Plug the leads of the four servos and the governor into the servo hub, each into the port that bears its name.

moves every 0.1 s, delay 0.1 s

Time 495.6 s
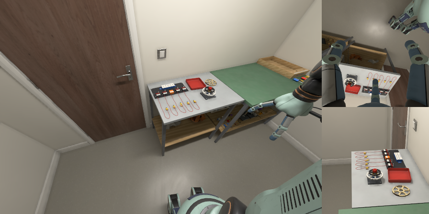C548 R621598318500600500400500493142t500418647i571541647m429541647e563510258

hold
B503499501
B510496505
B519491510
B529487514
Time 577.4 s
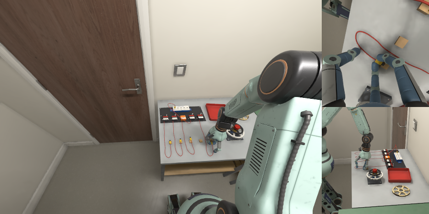C548 R584668323500599484502516599033t500452647i511506647m488506647e568529294

Ri489500494m511499495
hold
hold
R500499499499500500500
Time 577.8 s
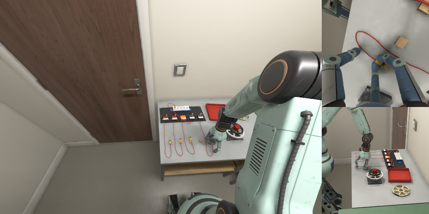C548 R584668323500599484502516599033t500452647i511506646m489506647e568529294

R500499498498500500500
R501499498494498500500
R501499499490497500500
R501500500487496500500
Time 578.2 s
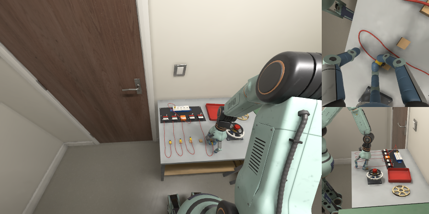C548 R584667322500597478500522597033t500452647i511506646m489506647e568530295

R501500500485496500500
R501500501484497499500
R500500502484497499500
R500500504486498500500
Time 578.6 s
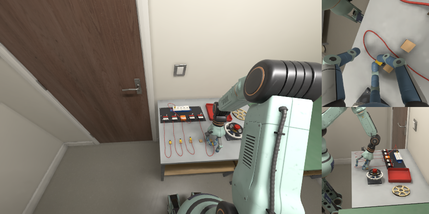C548 R585667322503590456496544590033t500452647i511506646m489506647e568537302

R500500505489500500500
R500500504493500499500
R500499503
R499498502504500500500
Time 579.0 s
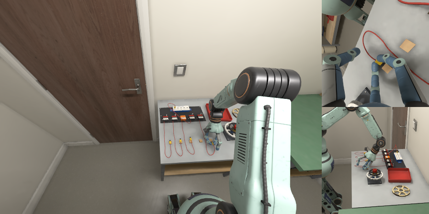C548 R585666323504583444495556582033t500452647i511506646m489506647e568544308

R500497502509500501500
R500497501512500501500
R500498501515500501500
R500498501517500501500
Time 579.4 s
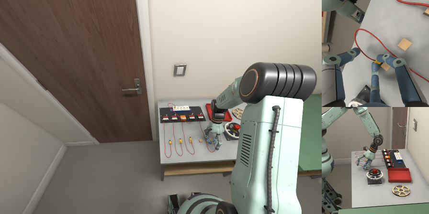C548 R585666324503590456494544590033t500452647i511506646m489505647e568539305

R500499501517500501500
R499500501517500501500
R500501501517500501500
R500501500517500501500
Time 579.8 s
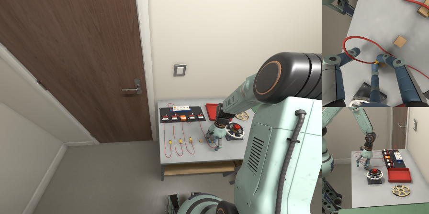C548 R584666325501598481494519598033t500452647i511506646m488505647e567530296

R500501500517500501500
R500500500511500501500
R500500500
hold
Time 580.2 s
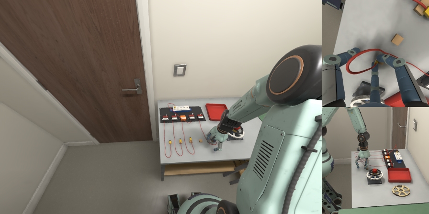C548 R584666326500600500494500600033t500452647i511506646m488505647e568526290

hold
Rt500510500i499500501m502501500
Rt500517502m503502500
Rt500512504i498500502m505502500
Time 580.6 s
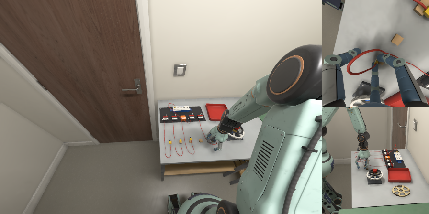C548 R584666326500600500494500600031t500457647i512506647m488506647e568526290

Rt500513503i496499500m506502499
Rt500517500i493498498m508501498
Rt500520498i491498496m508500497
Rt500521495i490498494m508498495
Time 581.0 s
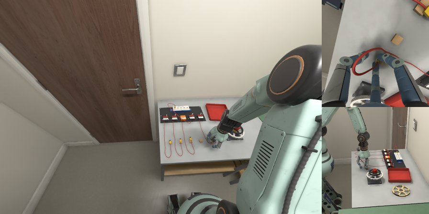C548 R584666326500600500494500600017t500477650i512506649m489507648e568526289

hold
hold
hold
R500499504i499500500m501500500
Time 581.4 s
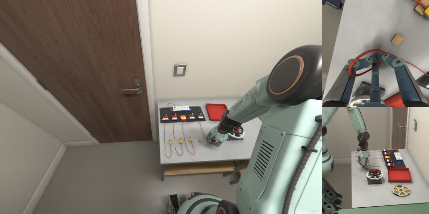C548 R584666326500600500494500600005t500493645i511506647m489506647e568526290

R499498507t500499500
R499499506t500498500i501501500m499501500
Rt500496501i502502500m498502500
Rt500495500i503502499m497502499
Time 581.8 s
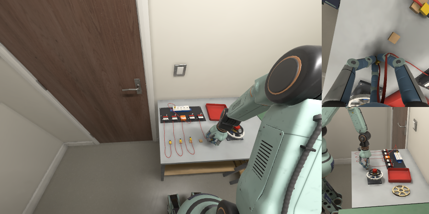C548 R584666328500600500494500600008t500492645i513506647m487506647e568526290

Rm498502500
Rt500496500i501501500m500501500
Rt500497501i499500500m501500500
Rt500499501
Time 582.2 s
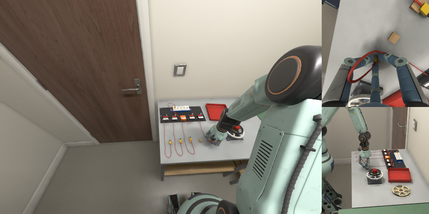C548 R584666328500600500494500600015t500487646i515508647m486508647e568526290

Rt500503501i495498500m504497500
Rt500504500i495498500
Rt500505500i495498500m504498500
Rt500505500i495497500m505498500
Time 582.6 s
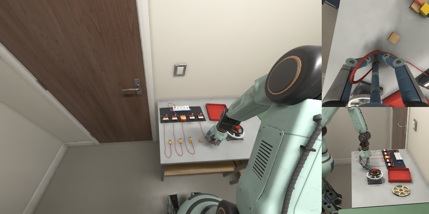C548 R584666328500600500494500600009t500489647i511506647m489506647e568526290

Rt500504498i494496497m506497497
R500500500t500510494i486492491m514492491
Rt500516490i479488484m521488485
Rt500517490i479488484m520488485
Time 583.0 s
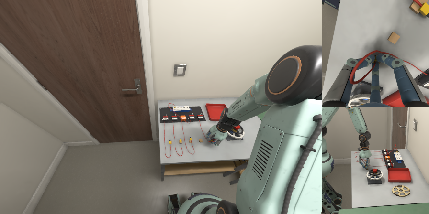C548 R584665328500600500494500600005t500490647i509505647m491505646e568526290

Rt500511493i487491491m512492492
Ri489491493
R500498501m510492493
R500495500i489491492
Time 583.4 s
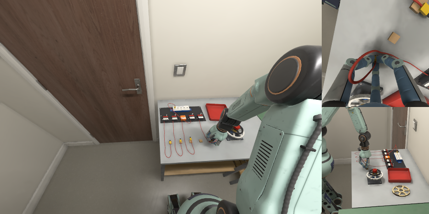C548 R584665328500600500494500600003t500490646i507505646m493505645e568526290

R500490501
R500483502
R499479505
R499478507
